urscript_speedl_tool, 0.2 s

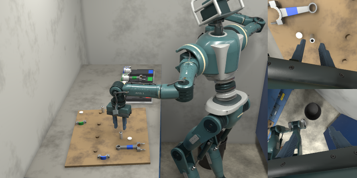R 508 842 2176, 0 100 1, 71 -1 71, 80. L -105 937 1327, 0 100 0, -94 0 34, 35. Base. Camera 1025, -2 48 88, 100 4 0

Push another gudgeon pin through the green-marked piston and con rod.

speedl(in_tool([0.000, 0.000, 0.000, 0.00, 0.00, 0.00]), a=5) # right
rq_move(69) # right
speedl(in_tool([-0.003, 0.001, 0.063, 0.00, 0.00, 0.00]), a=5) # left
rq_move(175) # left
set_base([0.000, 0.000, 0.00])
